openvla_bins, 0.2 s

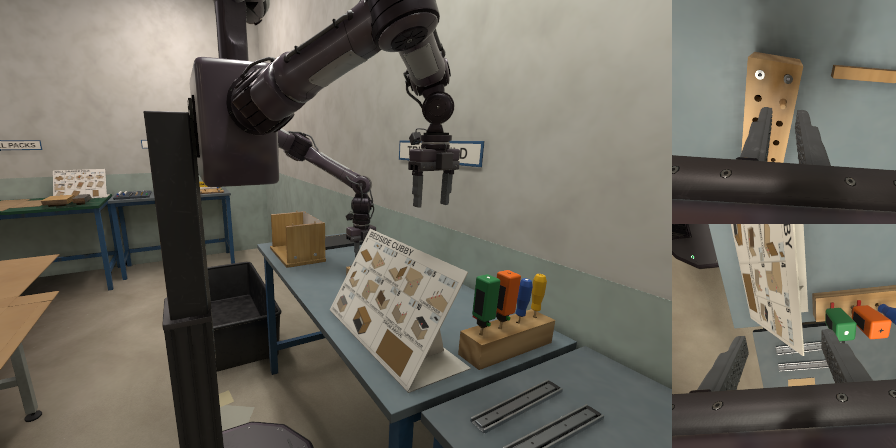R 227 -55 814, 0 97 24, 91 -10 40, 70. L 100 128 1363, 1 97 25, 91 -11 40, 22. Base. Camera 556, 0 -97 -24

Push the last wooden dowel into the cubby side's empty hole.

128 128 128 128 128 128 162 128 140 130 127 128 129 51 128 128 128
